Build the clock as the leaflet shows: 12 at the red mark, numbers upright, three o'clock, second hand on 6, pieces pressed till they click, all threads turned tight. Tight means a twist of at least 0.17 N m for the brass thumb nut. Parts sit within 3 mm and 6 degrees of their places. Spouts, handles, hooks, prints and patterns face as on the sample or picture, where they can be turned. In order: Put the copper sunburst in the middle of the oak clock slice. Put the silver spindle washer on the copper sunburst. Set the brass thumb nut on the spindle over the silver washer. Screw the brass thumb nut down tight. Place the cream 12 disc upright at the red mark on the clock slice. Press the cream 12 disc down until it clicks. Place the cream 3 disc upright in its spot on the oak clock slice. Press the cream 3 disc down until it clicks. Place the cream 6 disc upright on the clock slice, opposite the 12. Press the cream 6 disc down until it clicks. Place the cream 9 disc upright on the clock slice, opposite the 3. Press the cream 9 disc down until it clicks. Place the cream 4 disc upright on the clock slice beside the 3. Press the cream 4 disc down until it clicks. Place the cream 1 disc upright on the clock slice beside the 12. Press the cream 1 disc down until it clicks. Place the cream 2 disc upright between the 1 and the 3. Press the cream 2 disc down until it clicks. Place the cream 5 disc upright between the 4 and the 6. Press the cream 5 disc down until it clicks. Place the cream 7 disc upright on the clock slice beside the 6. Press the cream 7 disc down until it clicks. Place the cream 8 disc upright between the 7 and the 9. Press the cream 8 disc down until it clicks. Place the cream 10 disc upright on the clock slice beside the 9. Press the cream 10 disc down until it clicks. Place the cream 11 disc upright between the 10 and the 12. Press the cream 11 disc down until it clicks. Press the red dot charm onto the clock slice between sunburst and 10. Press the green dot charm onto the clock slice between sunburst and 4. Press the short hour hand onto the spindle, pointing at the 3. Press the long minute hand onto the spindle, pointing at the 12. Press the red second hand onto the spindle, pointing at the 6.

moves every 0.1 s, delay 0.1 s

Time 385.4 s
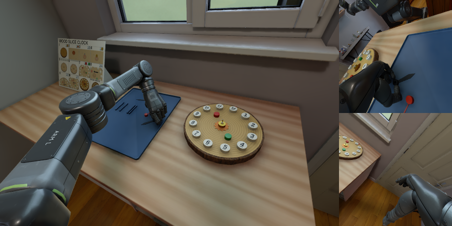C540 R605530228500600501547500589096t515488623i521606624m504606625r487607622l472604602e618542163 L469620373500600500453500588008t517470607i517436608m506457574r490460566l479461560e433565327 E529530

Lt500498500i501505500
Lt500501500i500501500
Lt500500498i500502498m500500499r500500499l500500499
Lt501498497i501504497m500500497r500500497l500500497
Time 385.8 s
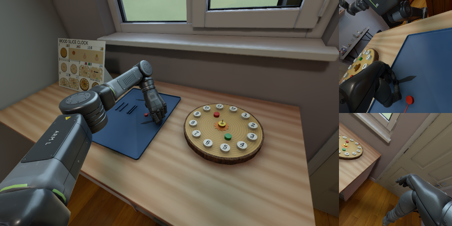C540 R605530228500600501547500589096t515488623i521606624m504606625r487607622l472604602e618542163 L469620373500600500453500588006t517469607i518439608m506457574r491460566l479461560e433565327 E529530

Lt501496497
Lt501495498i501505498m500500497r500500497l501500497
Lm500500497r500500497l501499497
Lm500500497
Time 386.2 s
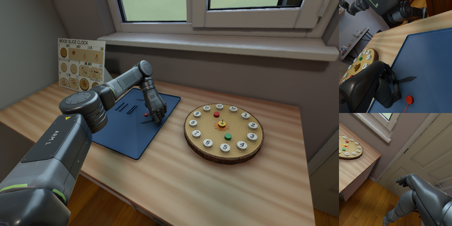C540 R605530228500600500547500589096t515488623i521606624m504606625r487607622l472604602e618542163 L469620373500600500453500588004t518467605i519440607m506456571r491460563l479461556e433565327 E529530

Lm500500497r500500497l500500498
Li501506498m500500497r499500497l500500498
hold
Lm500500497r500499498l500499498
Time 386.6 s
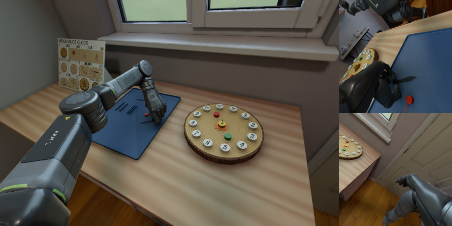C540 R605530228500600501547500589096t515488623i521606624m504606625r487607622l472604602e618542163 L469620373500600500453500588004t518467606i519440608m507456567r490460559l479460553e433565327 E529530

hold
hold
L500498499t500494497i501508496m500499498r499499499l500499499
L500495499
L500486499t501492497i502510496
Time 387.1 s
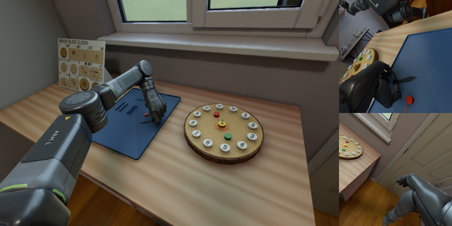C540 R605530228500600500547500589096t515488623i521606624m504606625r487607622l472604602e618542163 L469620373500600500453500588004t518467606i518440608m507456563r490459557l478459551e433565327 E529530

L501478498500498500500i502510495r500499499
L510470495500489500500
L521466492500479500500
L531468489500469499500e472489494
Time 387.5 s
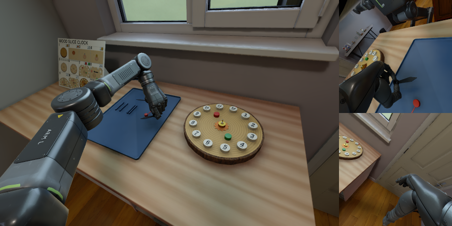C540 R605530228500600500547500589096t515488623i521606624m504606625r487607622l472604602e618542163 L472611372500600500445500583004t518467607i519441608m507455563r490458556l478458551e431562327 E529530

L537474487500462499500e470491493
L540481486500459499500e471494492
L542486486500458499500e475495492
L542489486500458499500e481494493
